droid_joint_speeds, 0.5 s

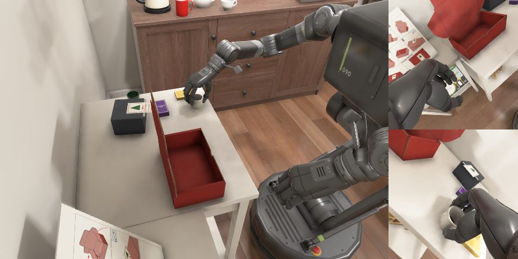R joints 14 52 -11 116 44 -57 14, 490 -303 808, 20 6 -98, 94 26 21, 45, tips 15 16 124, 22 75 125, 3 77 125, -12 70 122, -27 72 109. L joints 37 66 -23 131 67 -75 38, 410 239 917, -5 -17 -98, -97 26 0, 34, tips 15 -22 125, 21 -72 126, 4 -72 126, -12 -72 122, -27 -74 109. Torso joints 234. Base. Camera 736 518 1444, -20 -71 -68, -96 27 0

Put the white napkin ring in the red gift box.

[0.14, 0.04, 0.01, 0.09, 0.06, -0.18, 0.08, 0.69, 0.001, 0.002, 0.000, 0.000, 0.000, 0.000, 0.000, 0.000, 0.000, 0.000, 0.000, 0.000, 0.000, 0.000, 0.000, 0.00, 0.00, 0.00, 0.00, 0.00, 0.00, 0.00, 0.64, 0.000, 0.000, 0.000, 0.000, 0.000, 0.000, 0.000, 0.000, 0.000, 0.000, 0.000, 0.000, 0.000, 0.000, 0.000, 0.000, 0.000, 0.000, 0.000]
